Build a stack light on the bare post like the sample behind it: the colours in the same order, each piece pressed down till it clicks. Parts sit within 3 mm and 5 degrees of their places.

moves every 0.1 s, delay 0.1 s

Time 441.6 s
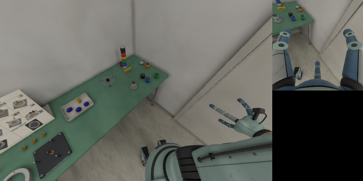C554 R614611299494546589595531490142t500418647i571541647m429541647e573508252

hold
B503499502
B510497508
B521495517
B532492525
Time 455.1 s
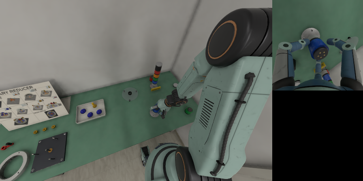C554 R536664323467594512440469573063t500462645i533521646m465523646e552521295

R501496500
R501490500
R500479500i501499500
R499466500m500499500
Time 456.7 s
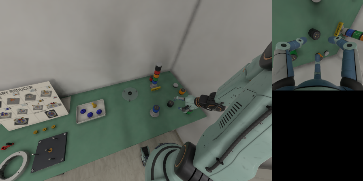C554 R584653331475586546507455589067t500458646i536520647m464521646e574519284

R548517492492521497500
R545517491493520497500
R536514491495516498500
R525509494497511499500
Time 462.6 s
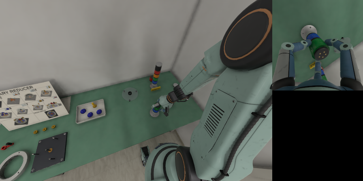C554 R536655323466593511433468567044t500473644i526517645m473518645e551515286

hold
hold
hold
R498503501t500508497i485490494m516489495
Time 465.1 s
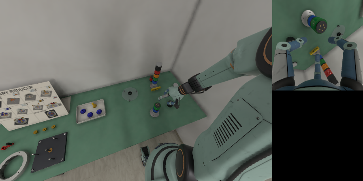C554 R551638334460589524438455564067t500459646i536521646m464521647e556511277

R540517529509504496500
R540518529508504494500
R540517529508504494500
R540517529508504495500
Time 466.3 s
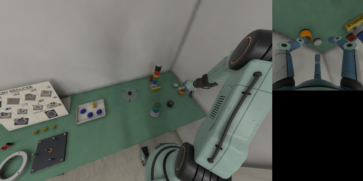C554 R603659372488590542436460565067t500459646i536521646m464521647e580536304

R515506511501502498500
R507502505
R502501503
hold
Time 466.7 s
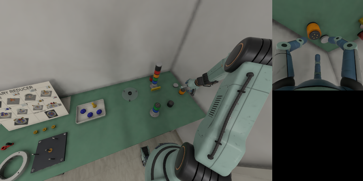C554 R609662377491590543436462567067t500459646i536521646m464521647e582539305

R500500501500500499500
hold
hold
R500507499
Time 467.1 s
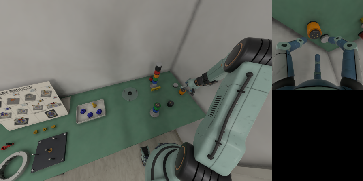C554 R609662377492590543436462567067t500459646i536521646m464521647e582539306

R500516499
R500529499
R500537499t500506500i495497500m505497500
R500533499t500512500i490494500m510494500
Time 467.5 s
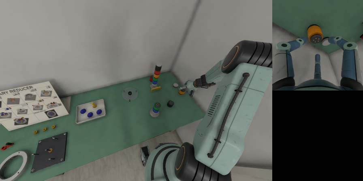C554 R609671377491590543436462567066t500459646i536520646m464521647e585546310

R500523500t500512500i490494500m510494500
R500512500t500507500
R500504500t500505498i492495497m509495497
Rt500514494i479488491m521488490
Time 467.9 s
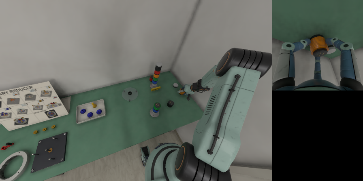C554 R609679377492590543436462567049t500470647i529517647m471517647e586550312

Rt500523490i469482483m532482482
Rt500522490
Ri470482483
R500500500
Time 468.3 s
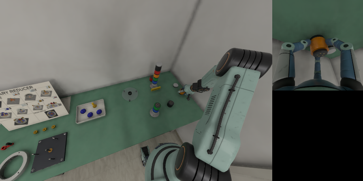C554 R609679377492590543436462567045t500471645i527516646m472516646e586550312

R500494500
R499487500500501500500
R495479498497504500500
R491475495494507500500
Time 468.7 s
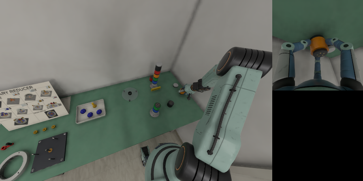C554 R609675376492590542437463568045t500471645i528516646m473515645e584546310

R485475490493510500500m530485485
R480477487492511499500
R475479484492512500500
R473482481492512500500
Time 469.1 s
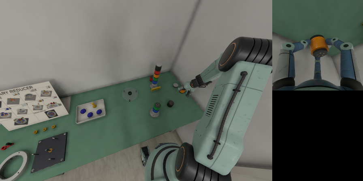C554 R602665371498594533448471580045t500471645i528516646m473516645e574535306

R470483479492513500500
R466482477493514501500
R463481475494516501500
R462481473495517501500
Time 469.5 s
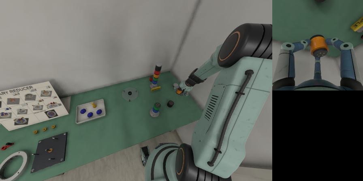C554 R589657362504597523465479592045t500471645i528516646m473515645e563525299

R460481472496517501500
R459480471498517501500
R461481472500517500500
R463482474501516499500
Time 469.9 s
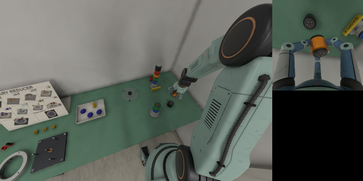C554 R572649349509598518490482598045t500471645i528516646m473515645e553516287

R466483476501515499500
R469485478502514498500
R470486479503513498500
R471486480504512497500
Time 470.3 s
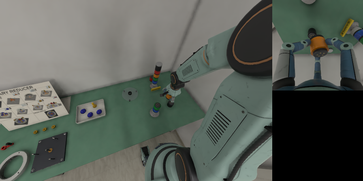C554 R558641339516597519510479597045t500471645i528516646m473515645e546510274

R471487480504512496500
R470487479505513495500m530486485
R469486479505513495500
R471487480505513494500
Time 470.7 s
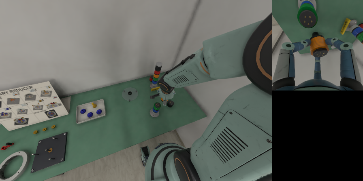C554 R545635330527594523526470592045t500471645i528516646m473515645e542507265

R478490484504510495500
R486494490503506497500
R493497495502504499500
R497499498
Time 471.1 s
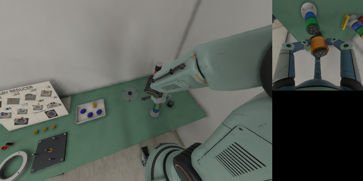C554 R537631324536590524535463586045t500471645i528516646m473515645e541507262

R498500499
hold
hold
hold
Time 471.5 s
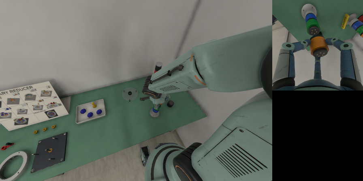C554 R536631324536590524536463586045t500471645i528516646m473515645e541507262

R500505500499500502500
R499512499499500503500
R498519499499500504500i469482482m530487485
R498522499499500504500
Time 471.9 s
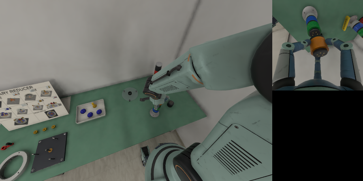C554 R536636324533592523537465586045t500471645i528516646m473516645e540507265

R499519499
R500514499
R500511499
R500511499
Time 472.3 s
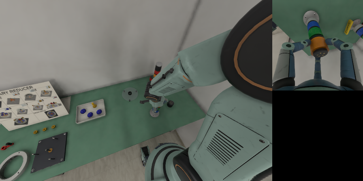C554 R536642323531592523538466586045t500472645i528517646m474516645e537509271

R500513500
R500513500t500519492i470481483
Rt500519492i471481485m529481485
hold
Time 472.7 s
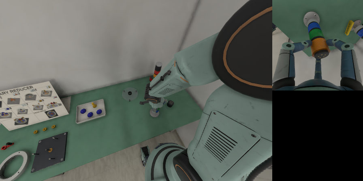C554 R535644323531592523537466586045t500475643i527520644m473519645e536510273

hold
R501510501
R502509500t500513495i478484491m523485490
R502503501t500504499i492494498m508494498
R502498501t500499500i500500501m499500500
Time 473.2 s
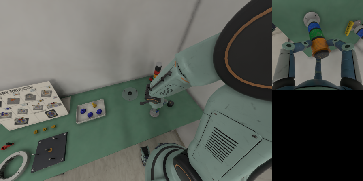C554 R536643323531592523537466586046t500475643i528520645m473519646e537510272

R501498501t500497500i502501500m498502500
Rt500496500i503503500m496503500
Rt500489501i507503500m493503500
Rt500487502i508502501
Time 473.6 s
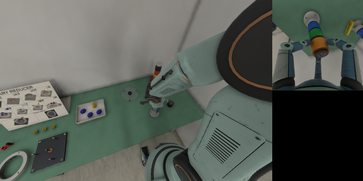C554 R536643323531592523538466586056t500468644i532522645m469521646e537510271

Rt500491502i504499501m496500500
R500498500t500496502m498499501
R500491500
R500482500
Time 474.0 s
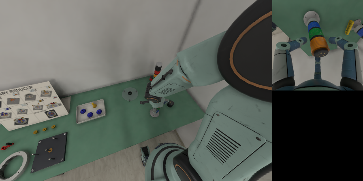C554 R536641323531592523538466586067t500459646i536521646m464521647e538509269

R500469500
R502463502500500501500
R505469507502501502500
R510479516504503503500t500501500i499499501m502499500
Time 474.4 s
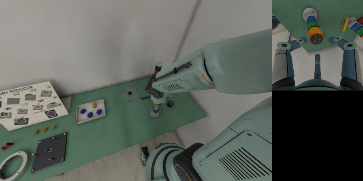C554 R537628324529593524539466586067t500459647i536521646m464521647e544505257

R518488531508505507500t500505499i495496499m506496498
R525496541510507511500t500501500i499499500m501499500
R528500545510508514500
R527501544509507515500i501501501
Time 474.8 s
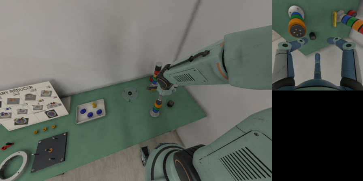C554 R546625340518593533552463577062t500461646i534519646m467519646e545506259

R525500539507506513500
R522499534505505512500
R520501533503505511500
R521502535503505511500
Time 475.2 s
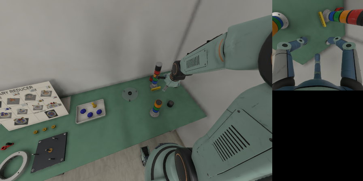C554 R555625356503592538565469569063t500460647i534520647m466519647e547508269

R522505541502505514500
R523508547500506516500
R522511550498506516500
R519515551497506516500
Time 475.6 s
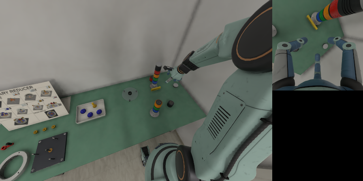C554 R564628376485591538576486563063t500460647i534520647m466519647e555516287

R515519550495506516500
R512523550492506516500
R508527548490505515500
R504530547489505513500
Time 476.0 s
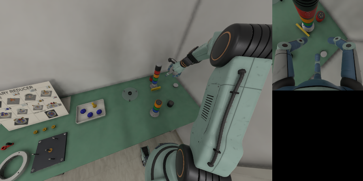C554 R569637397467590529582512557063t500460647i534520647m466519647e566536309

R500531545488505511500
R494532541489505509500
R486533534491504506500
R478533526493502503500
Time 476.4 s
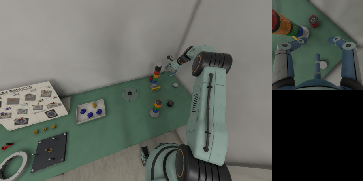C554 R567651414457589516582532548063t500460647i534520647m466519647e571566326

R471530519495502502500
R472526513497502501500
R479518508499501501500
R487511505
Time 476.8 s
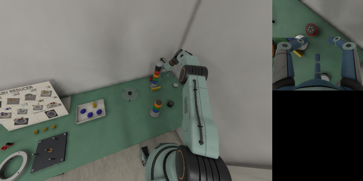C554 R556661421455589512582536544063t500460647i534520647m466519647e567582331

R493505503
R497502501
hold
hold
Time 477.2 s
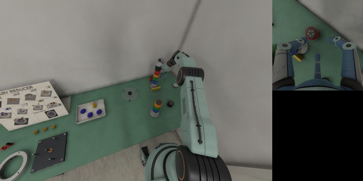C554 R554663421455588512582536544063t500460647i534520647m466519647e566584332

R495502500500499500500
R488504499500498500500
R481507498500498500500
R475509498500497500500
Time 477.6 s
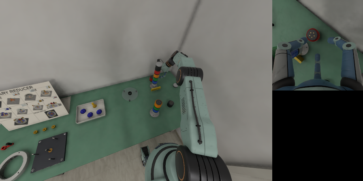C554 R549665421454588511581536546063t500460647i534520647m466519647e563583332

R475513497500496500500
R480517498501497500500
R488521498500498500500
R495524498t500506500i495497500m505497500
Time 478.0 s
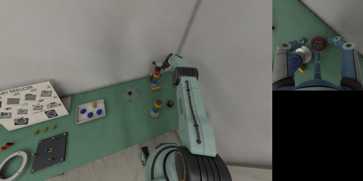C554 R541672420454588509579536550063t500460647i534520647m466519647e559586333

R499522500t500512500i489494500m511494500
R500517500t500512500i489494500m511494500
R500510500t500502499i496497499m504498499
Rt500510495i485491493m513493494
